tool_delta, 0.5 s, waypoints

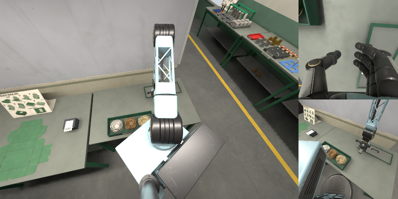R 73 1061 689, 0 100 1, -20 -1 98, 40, tips 0 -34 176, 30 28 178, 0 29 178, -30 29 178. Base. Camera 1184, 0 85 53, 100 0 0

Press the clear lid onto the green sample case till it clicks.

R370663504501500500498t500502501i500501500m500500500r500500500
